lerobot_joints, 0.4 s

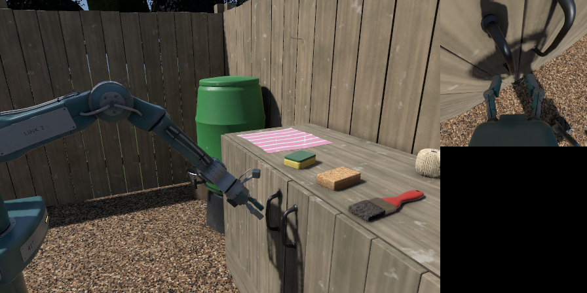R joints -7 67 72 89 -24 -65, 763 4 740, 65 -34 -68, -46 -89 1, 42. Base. Camera 427 -712 1205, 27 92 -30, 96 -29 -4
{"j1.pos": -6.6, "j2.pos": 66.5, "j3.pos": 71.7, "j4.pos": 89.2, "j5.pos": -24.3, "j6.pos": -65.1, "grip.pos": 60, "forward.pos": 0.0, "left.pos": 0.0, "turn_left.pos": 0.0}

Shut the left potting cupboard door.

{"j1.pos": -9.0, "j2.pos": 54.3, "j3.pos": 91.3, "j4.pos": 75.7, "j5.pos": -26.1, "j6.pos": -47.8, "grip.pos": 79, "forward.pos": 0.1, "left.pos": 0.1, "turn_left.pos": 0.0}
